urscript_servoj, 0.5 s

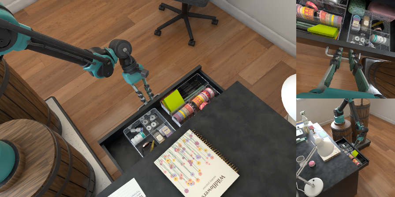R joints -91 46 148 -34 91 -89, 338 586 67, 56 0 -83, 0 -100 0, 20. Camera 792 329 1004, -42 24 -87, 62 78 -9
servoj([-1.5947, 0.7948, 2.5883, -0.5969, 1.5838, -1.5526])
rq_move(211)

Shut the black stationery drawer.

servoj([-1.4379, 0.8047, 2.5804, -0.6082, 1.4944, -1.6779])
